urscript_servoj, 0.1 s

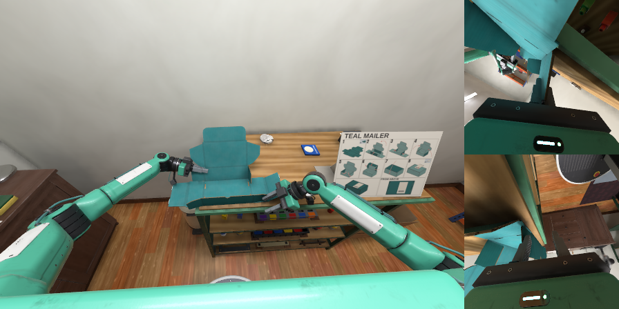R joints 15 50 -34 118 83 -67 127, 438 -167 54, 0 69 -72, -100 -1 -1, 45. L joints 48 36 -64 70 140 -64 107, 624 101 68, -10 -97 -23, 91 1 -41, 2. Torso joints 718. Base. Camera 135 -5 662, 71 -3 -71, -5 -100 0
servoj([0.2615, 0.8774, -0.5944, 2.0610, 1.4484, -1.1702, 2.2152]) # right
rq_move(151) # right
servoj([0.8315, 0.6243, -1.1247, 1.2265, 2.4487, -1.1090, 1.8658]) # left
rq_move(249) # left
set_torso([0.718])
set_base([0.000, 0.000, 0.0000])

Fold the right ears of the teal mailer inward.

servoj([0.3381, 0.8049, -0.6266, 1.9977, 1.4260, -1.2066, 2.2324]) # right
rq_move(138) # right
servoj([0.8273, 0.6215, -1.1202, 1.2221, 2.4510, -1.1121, 1.8514]) # left
rq_move(255) # left
set_base([0.000, 0.000, 0.0002])
